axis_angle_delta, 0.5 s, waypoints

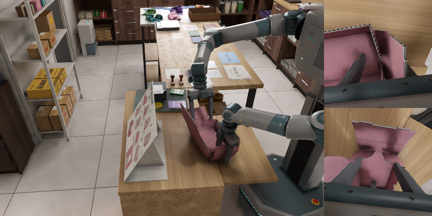R 652 -100 80, 1 31 -95, -100 1 -1, 90. L 653 121 14, 5 -2 -100, 1 100 -2, 69. Base. Camera 1201 866 938, -26 -77 -58, -94 33 -1

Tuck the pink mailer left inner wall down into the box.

right position: 0.3 0.6 -1.4; rotation: -0.09 1.00 0.00 0.3; gripper: 4.9
left position: 0.0 0.0 -1.2; rotation: 0.97 -0.16 0.20 2.1; gripper: 7.0
base: 0.0 0.0 0.0
